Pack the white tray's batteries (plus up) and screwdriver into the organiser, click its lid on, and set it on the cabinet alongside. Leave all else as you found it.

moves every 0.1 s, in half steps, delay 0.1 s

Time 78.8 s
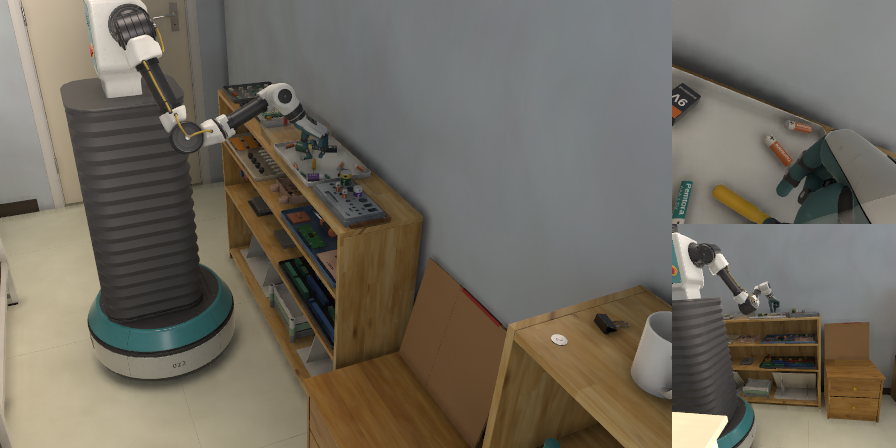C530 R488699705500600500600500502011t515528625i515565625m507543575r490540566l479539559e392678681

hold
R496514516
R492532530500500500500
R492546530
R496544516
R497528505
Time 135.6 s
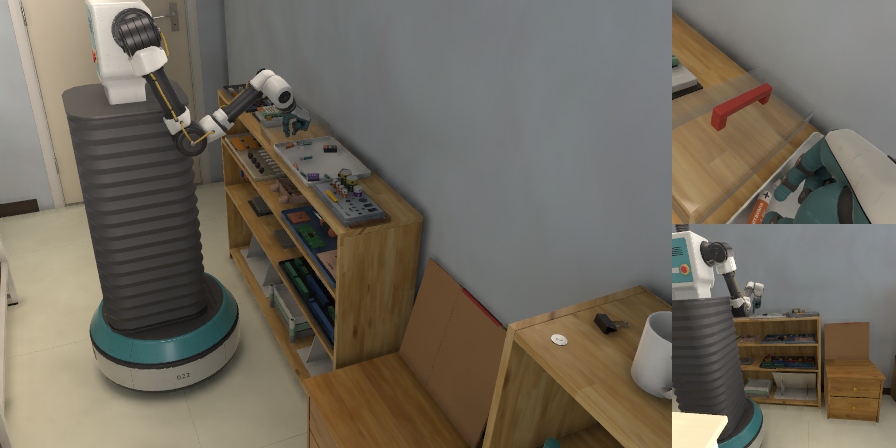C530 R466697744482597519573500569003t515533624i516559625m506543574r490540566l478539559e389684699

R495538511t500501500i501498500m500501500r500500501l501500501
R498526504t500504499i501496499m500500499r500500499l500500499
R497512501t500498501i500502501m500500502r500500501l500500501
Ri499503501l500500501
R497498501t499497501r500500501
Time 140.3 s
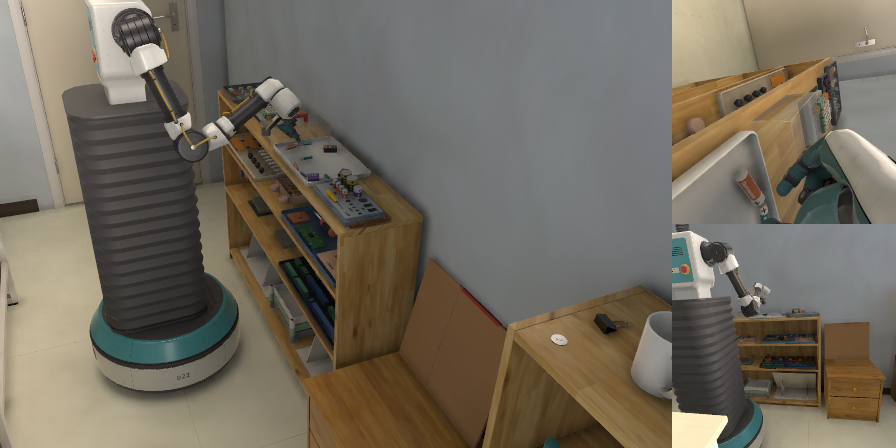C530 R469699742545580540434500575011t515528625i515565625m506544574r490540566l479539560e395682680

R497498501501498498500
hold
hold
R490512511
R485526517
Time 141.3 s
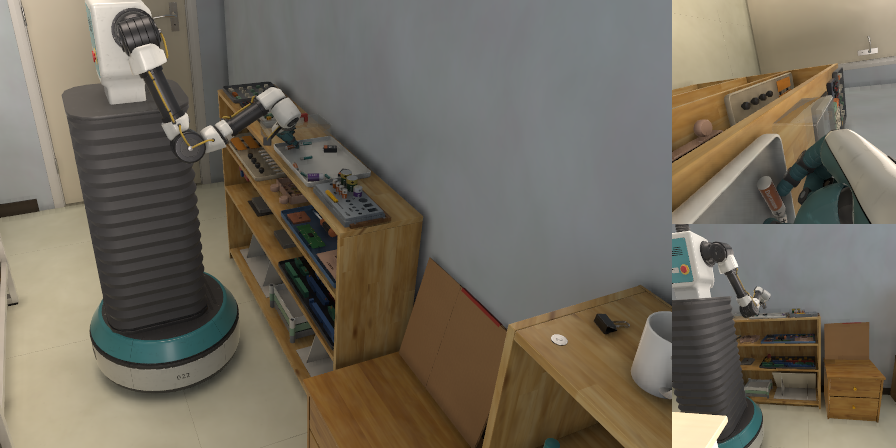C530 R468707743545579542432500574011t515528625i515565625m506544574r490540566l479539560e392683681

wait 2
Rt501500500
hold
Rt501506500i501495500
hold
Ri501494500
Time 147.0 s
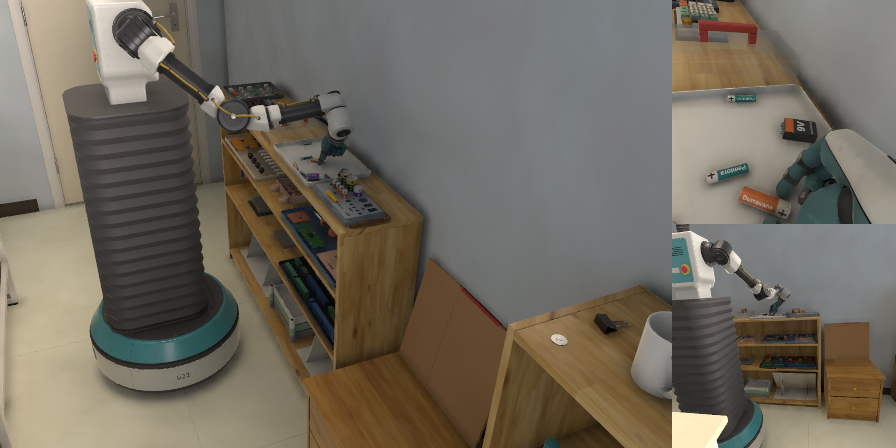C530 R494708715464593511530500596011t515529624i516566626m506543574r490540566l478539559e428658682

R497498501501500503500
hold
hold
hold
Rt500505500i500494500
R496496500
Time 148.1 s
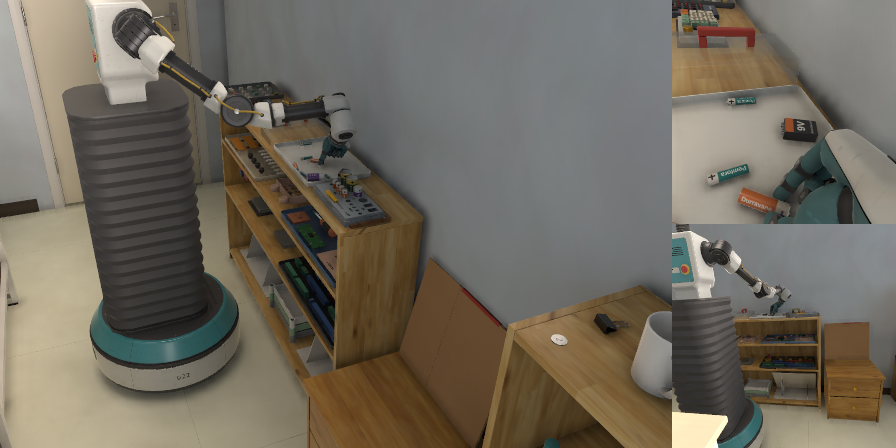C530 R494708715459591513530500596003t515533625i516559627m506543575r490540566l478539559e430655683

Rt500507497i501492496m500500497r500500497l501500497
Rt501511497i501491497
R497494501i501492498m500500497r500500497
R497486501t501509498m500500497r500500497l501500498
R497474501m500500497l501501498
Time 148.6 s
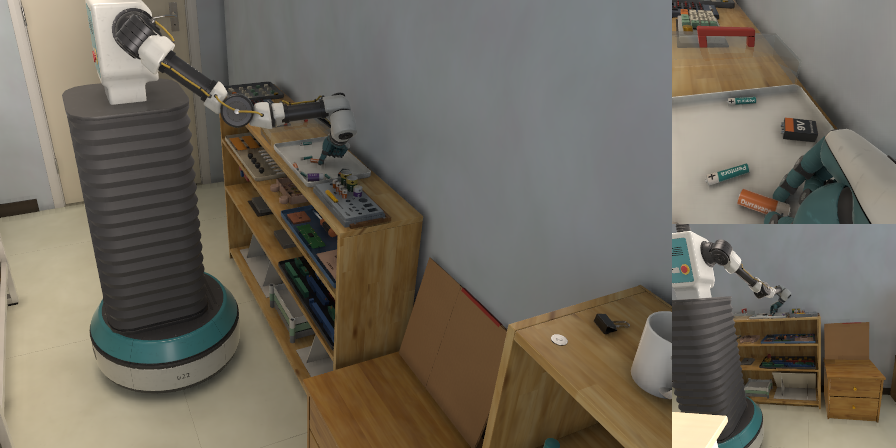C530 R494708714459590513530500596001t515534624i516557626m506543572r490540563l479539557e430655683

R497464492497502492500m500500497r500500497l500501498
R498462477493504483500
R498466459490508470500m500500497r500501498l500501498
R502466443485512459500
R501466431481514448500
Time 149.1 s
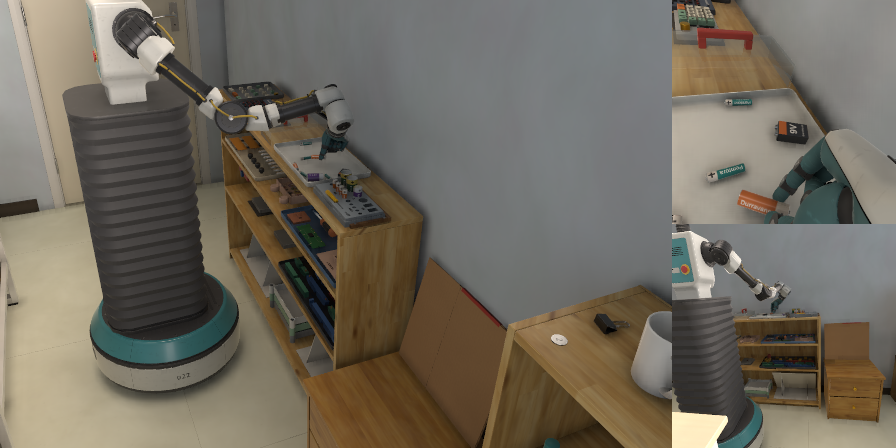C530 R495702710469595510532500595001t515534625i516557626m506544567r491540559l479540554e425660676

R502464425479514445500m500501498r499501499l500501499
R501468427477514444500
R504470426475516443500
R505476427472516444500
R506478425471514443500
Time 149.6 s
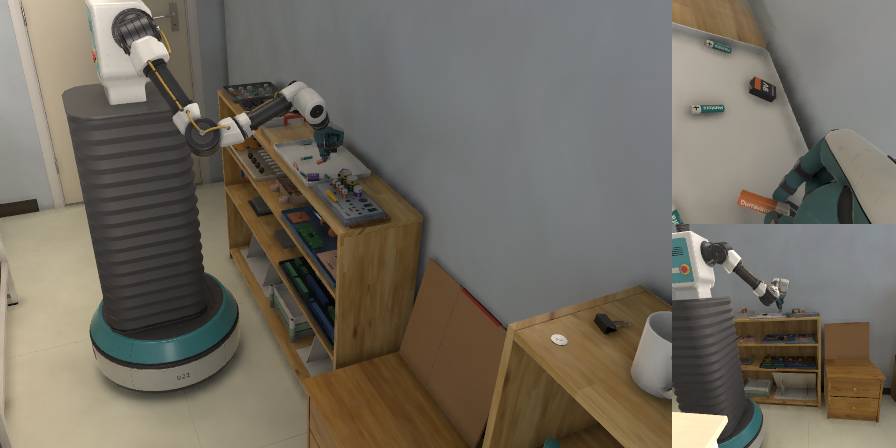C530 R497695692514599493544500590002t515534625i516557626m507545565r490542558l479542552e408665652

R505482427470514445500
R505484427467514445500
R507490432469514451500
R509496437471514454500
R505506453477510466500
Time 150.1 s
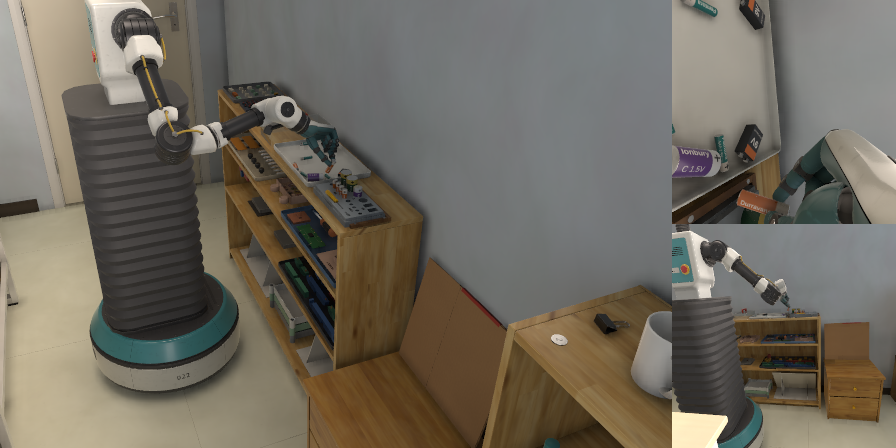C530 R500690673552578466554500584002t515534624i516557626m507545565r490542558l479542552e392662636

R504518470484506479500
R502518487490504488500
R500512496
Rt502509498r500501499
hold
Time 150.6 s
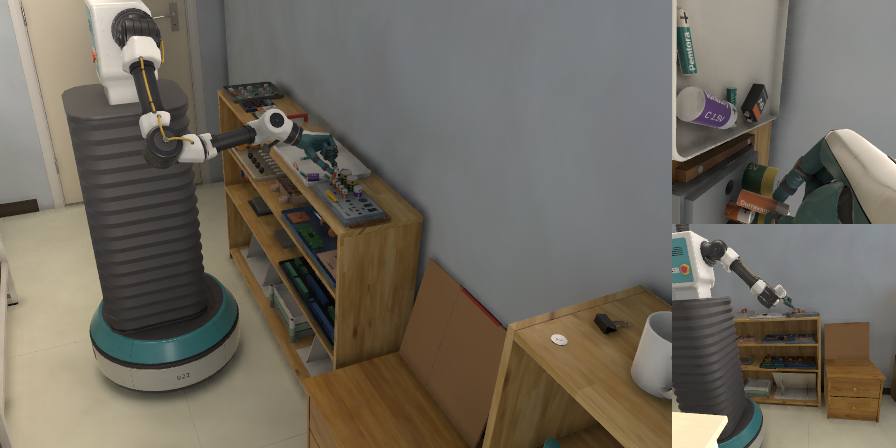C530 R502693665563563454559500581002t515534624i516557626m507545565r490542558l479542552e386666637

hold
R497502505505500498500
R497506510511502496500
R497510510511502496500
R497508505
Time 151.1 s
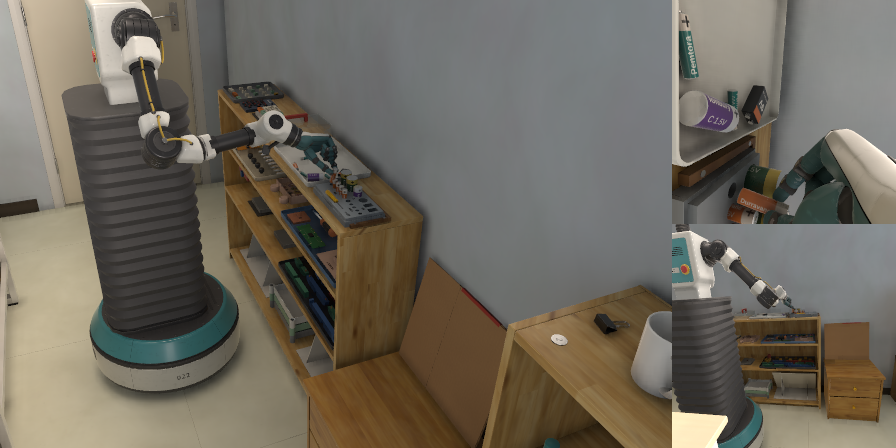C530 R502694666563564456559497581002t516534625i516557626m507545565r490542557l479542552e385666637

R498506504
R499504502
R502502501
R503500499498500499500
R502500501495500493500
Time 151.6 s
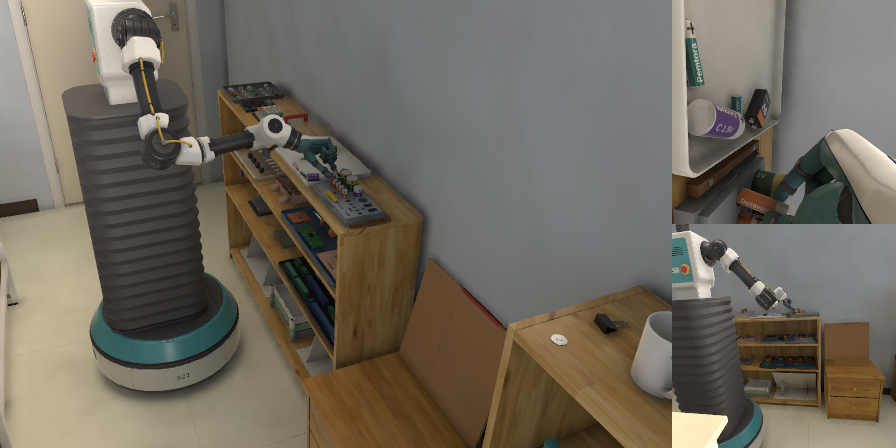C530 R502696666564564457560495580002t516534625i516557626m507545565r490542557l479542552e384668638

R496502504491500487500
R492504507492500489500
R492504507
hold
R498500504
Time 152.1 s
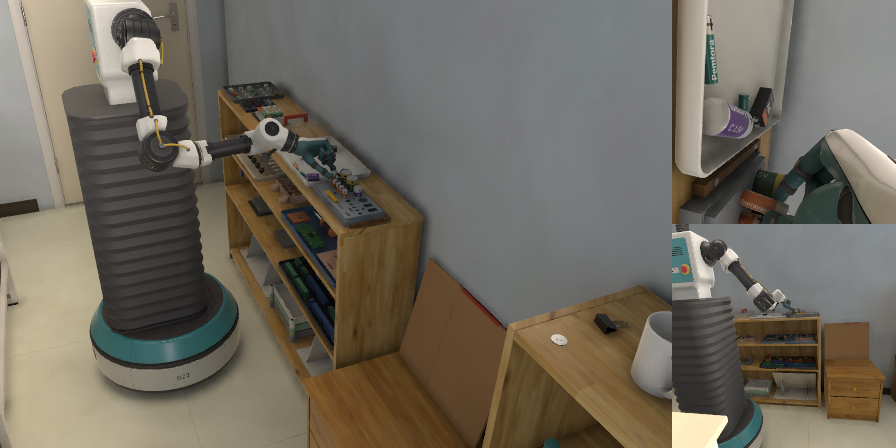C530 R501697667567558454559495580002t516534625i516557626m507545565r490542557l479542552e382671641

hold
hold
hold
hold
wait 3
R498500504504500504500
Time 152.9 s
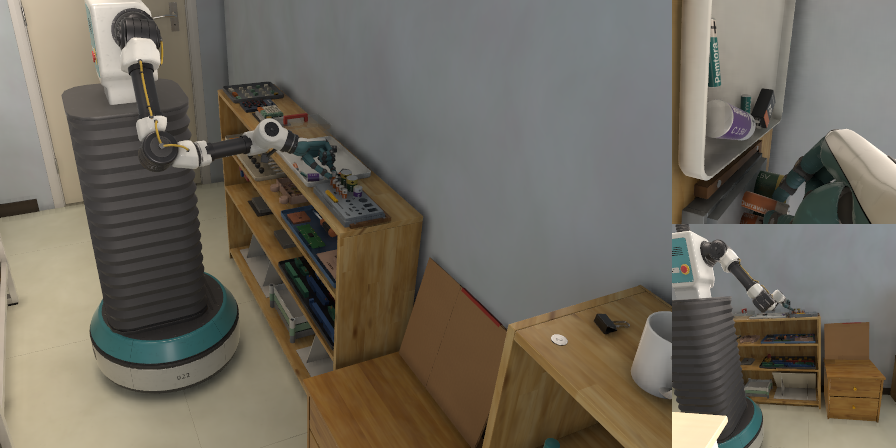C530 R501697667567558454559495580002t516534625i516557626m507545565r490542557l479542552e381671641

R495504506507500508500
R496510504506500510500
R498516504505500507500
R499512502
R498506504
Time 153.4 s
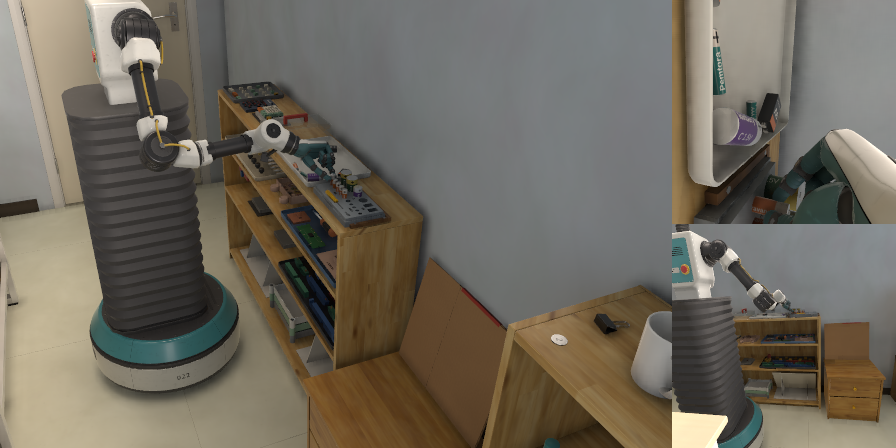C530 R500700667564564457560494580001t516534625i516557626m507545565r490542557l479542552e382671641

hold
hold
hold
Rt501504499i501496499
R499496502t499500500i500499500
Rt500498500i500502500
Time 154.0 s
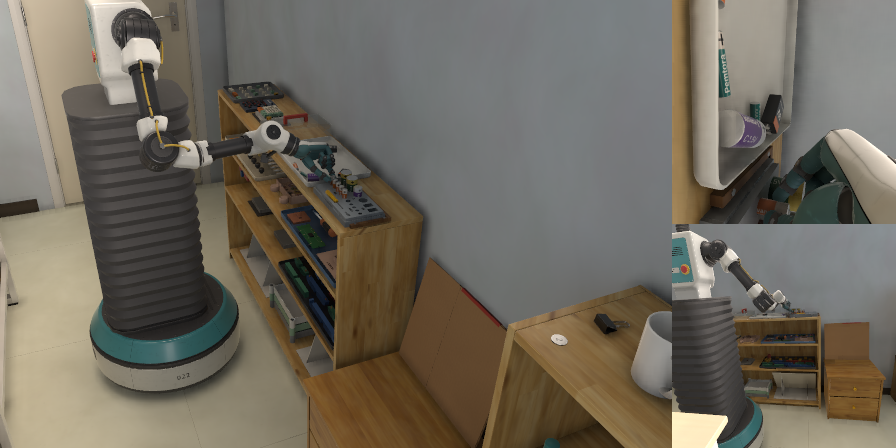C530 R500701668564564457560494580002t516534625i516558626m507545565r490542557l479542552e382671641

Rt500496500i499504500
Rt500490499i499511499m500500502r500500502l500499502
Rt500479499i499522499m500499505r500498503l500498504
Rt500483499m500500504r500498506l500500503
Rt500489500m500499507r500499505l501499504
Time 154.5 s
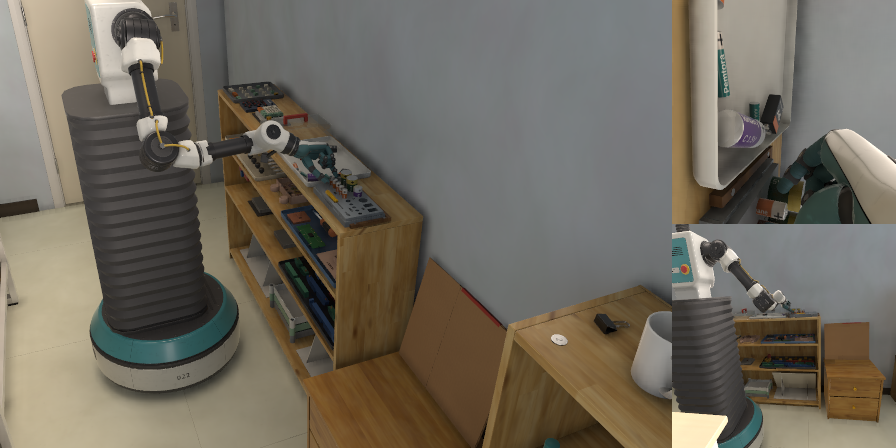C530 R500701668564564457560494580024t515520624i515573626m507544568r490541560l478540555e382671641

Ri500504500r500500504l501499504
Rr500500502
Rm500500502r500500502
Ri500499500
R499488502
R499472502r500500501
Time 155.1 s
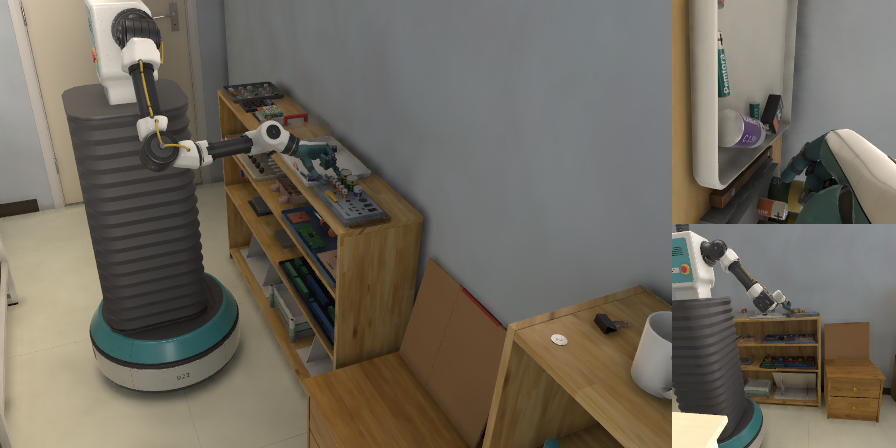C530 R500701668564564457560494580034t515513624i515581625m507543574r490540565l479539559e382671641

R497460514504502506500
R492462538510506516500
R487472570519512525500
R479482599529518537500
R476488620535522542500
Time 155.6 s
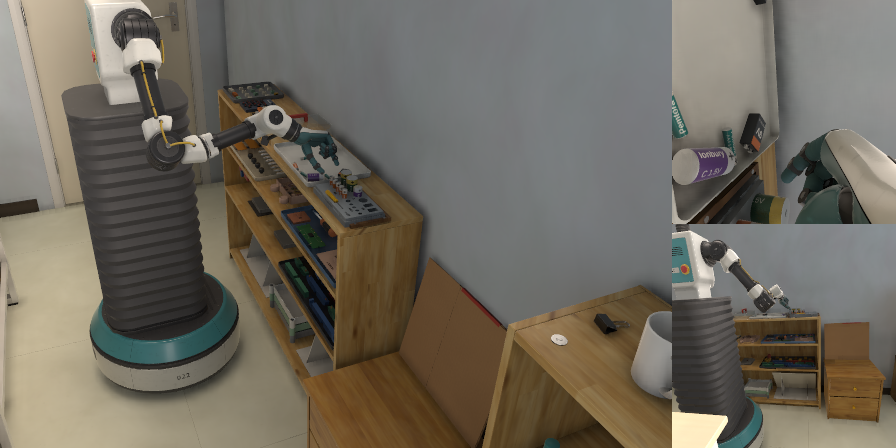C530 R498694676553574460565495576034t515513624i515580625m507543574r490540566l479539559e386671643

R474492628540522545500
R471498629542524546500
R471500624545524545500
R469502623546524541500
R470504622548526538500
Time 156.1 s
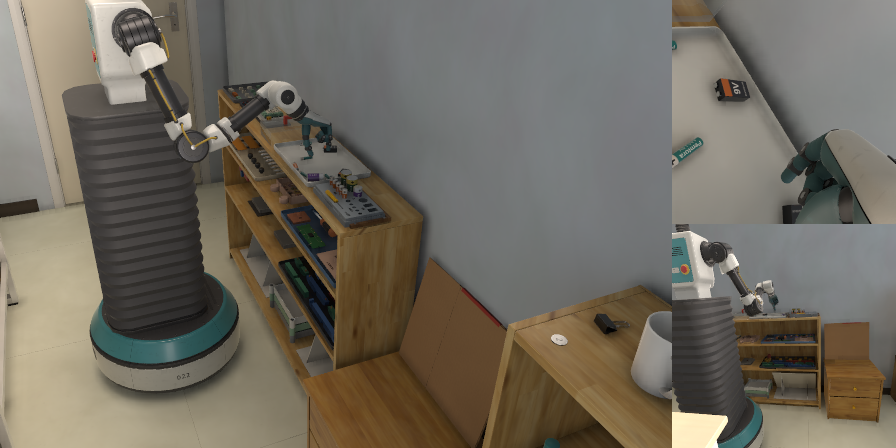C530 R491695707516597484580497560034t515513624i515580625m507543574r490540566l479539559e396681675

R469506621552526535500
R469506621553526533500
R468508618552526530500
R469508614552524526500
R471510597546522521500
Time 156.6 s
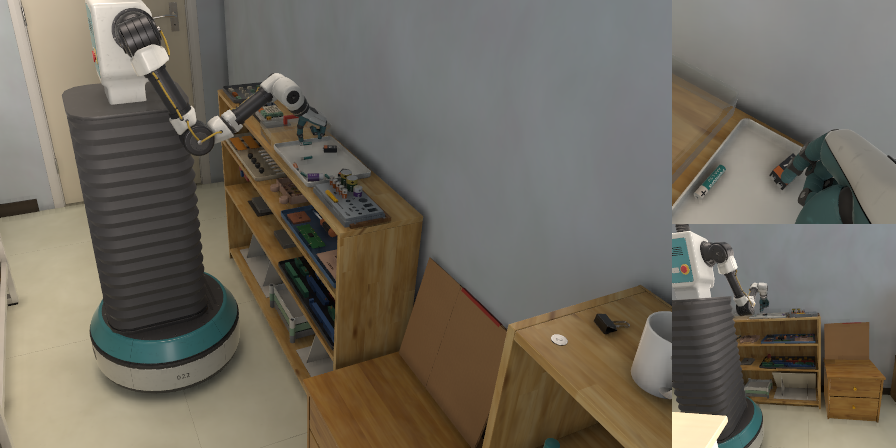C530 R484697735491597522590499543034t515513624i515580625m507543574r490540566l479539559e396682694

R477508573535516515500
R485502544522510509500
R492500521
hold
R500498500500500500500
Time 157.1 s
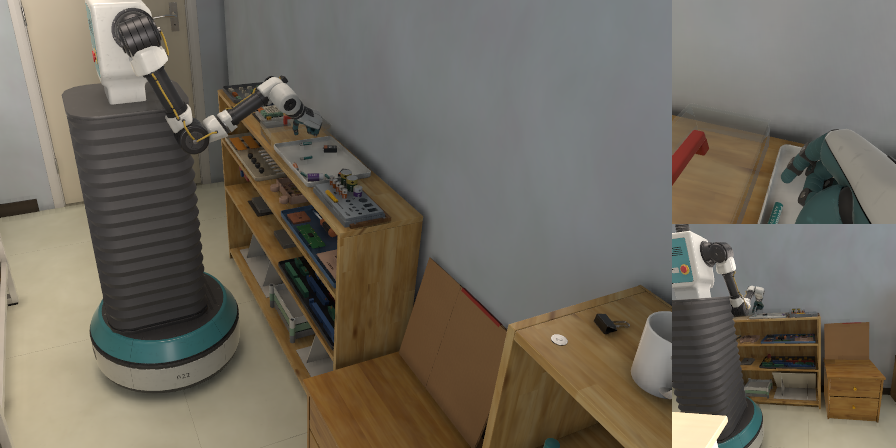C530 R479698751484587547595500532034t515513624i515580625m507543574r490540566l479539559e391684701

hold
hold
R497496501
hold
R496496500
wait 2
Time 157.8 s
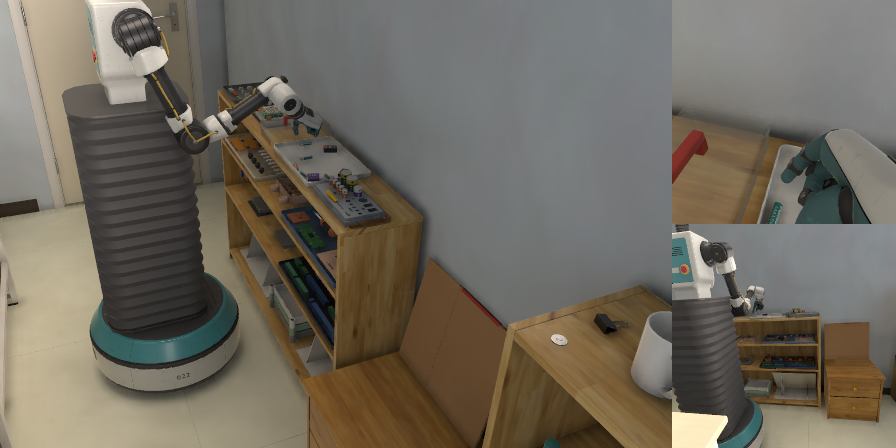C530 R479698751484586548595501532034t515513624i515580625m507543574r490540566l479539559e391684701

hold
R497518501
R496540503
R496550503
R496542503
R497526501
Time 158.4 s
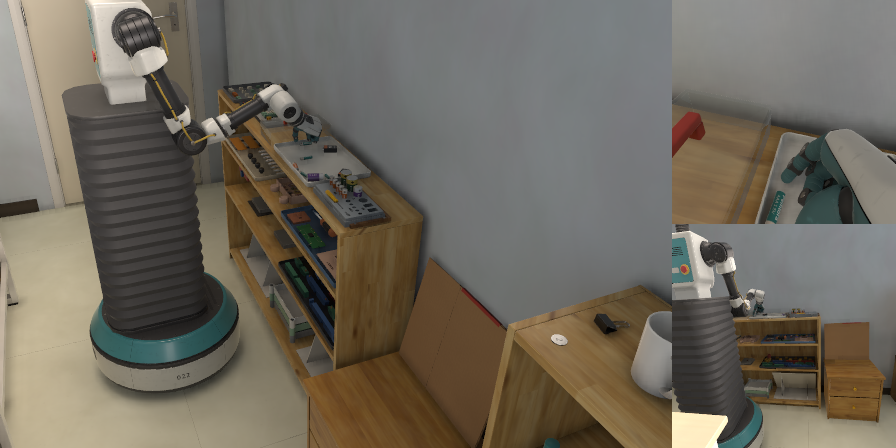C530 R479706751484586547595501532034t515513624i515580625m507543574r490540566l479539559e389684700

hold
hold
Ri500501500
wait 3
R499498502
hold
hold
Rt500505500i500495500
hold
hold
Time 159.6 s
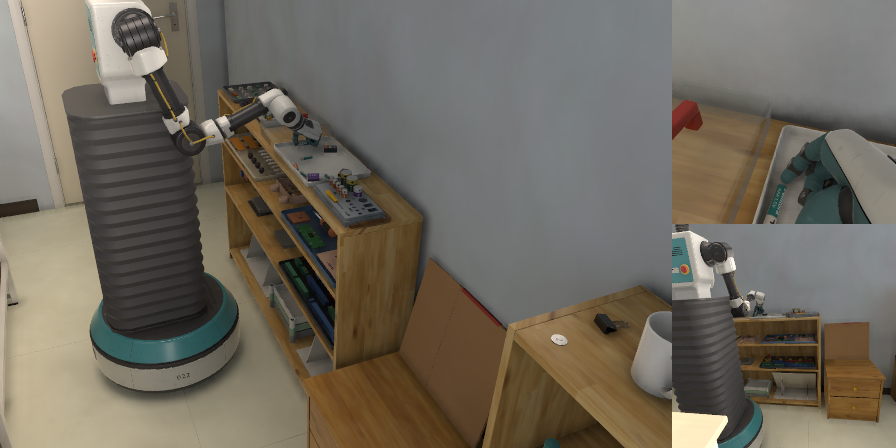C530 R479708751484586548595500532031t515515624i515578625m507543574r490540566l479539559e388685700

Rt500504500i500495500
Rt500504500i500495500
hold
Rt500502500i500498500
Rt500506499i500494499m500500498r500500498l500500499
Rt500507499i501493499m500500497r500500497l500500497
Rt500508499i501491499m500500497
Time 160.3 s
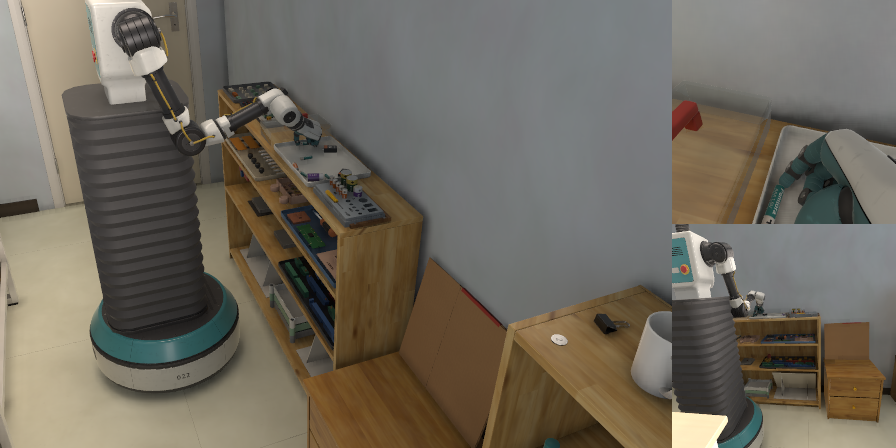C530 R479708751484586548595500532025t516519625i515574626m507543574r490540566l479539559e389685700

R498488499t500505499i500494499m500500497r500500497
R499474497t500504499i500495499m500500497r500500497l501501498
R505464485501490498500m500500497
R511468465501474498500t500503500i500498500r500501498l500501499
R517476439500458500500i500498500
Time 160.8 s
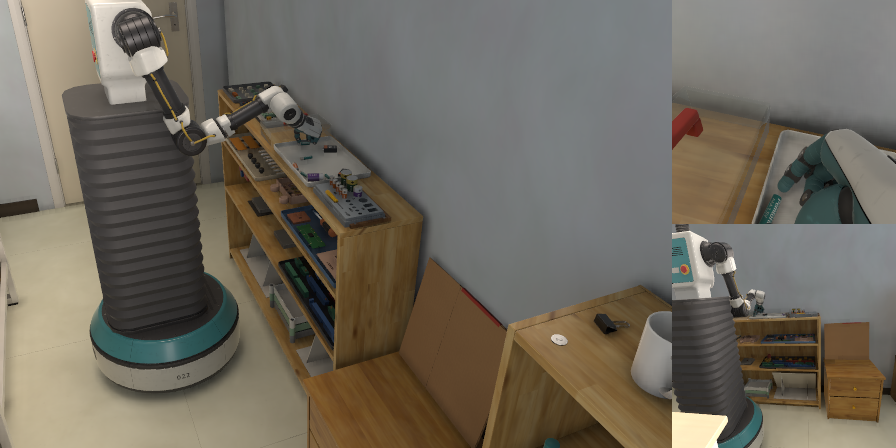C530 R479705750483586547594500533018t516523624i516569625m507543569r490540561l479540555e390684698

R521484423500446500500i499498501m500500506r500500505l500499505
R524490411500440500500t499503501i499497501
R524492407500436500500i500497500
R520494420500446500500t500504500i501494500
R512496454500468500500t500505500i501494500
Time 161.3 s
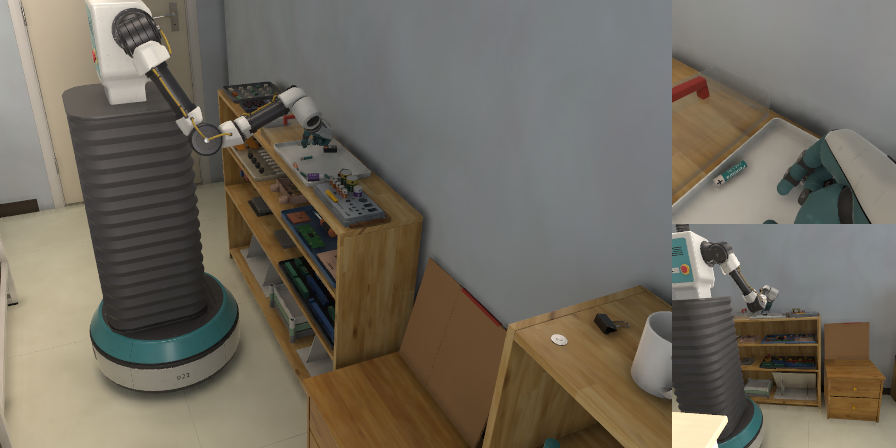C530 R483702732465587535572501570013t515527625i515566626m507543574r490540565l479539560e408675677

R503498486500488500500t500505500
R497496501t500504500i500494500
Rt500505500i500494500
R497496501t500505500i501494500
Rt500505500i501494500
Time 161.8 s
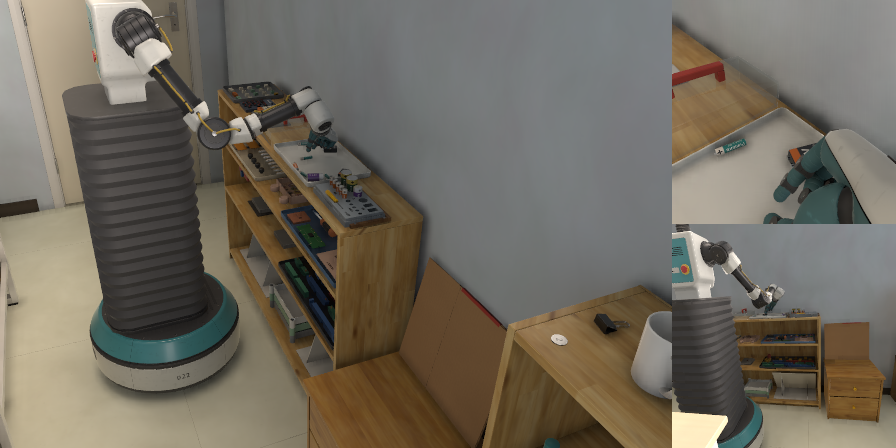C530 R485702725460587530561501579003t515533625i516558626m507543574r490541566l479539560e414670674

Rt500497500i500500501
R501496503499508497500t500484500i499519499
R502494505497520496500t500477500i499527500
R505494512494536495500i499523499
R508492515490550493500
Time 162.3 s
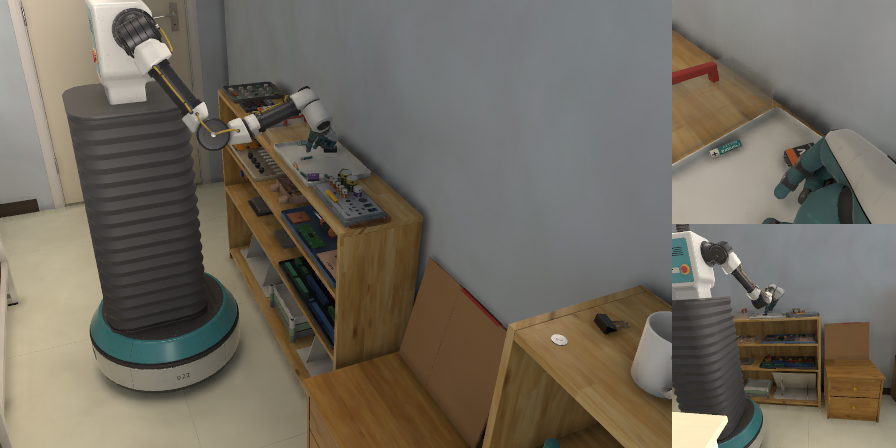C530 R486702726463587531565500576017t515524625i516568626m507543574r490541566l479539560e412671674

R511488519489558490500
R512486521489564490500
R513488522488564492500
R513490522485564495500
R512490521484558496500
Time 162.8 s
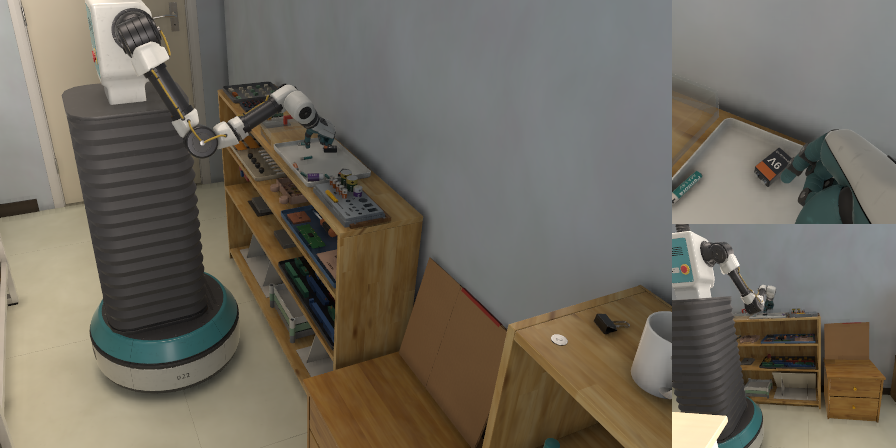C530 R490700730485592537593500538033t515513625i515580626m507543574r490541566l479539560e401680682

R512490521486554497500
R510492516489544499500
R507494513491534500500
R504494506494518499500
hold
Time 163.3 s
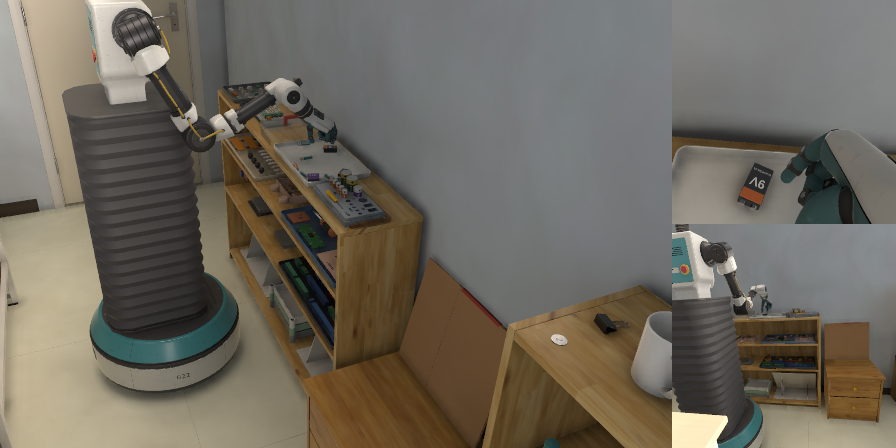C530 R493699734500595531600500498033t515513625i515580626m507543574r490541566l479539560e396681701

hold
hold
hold
B498499503
B490495514
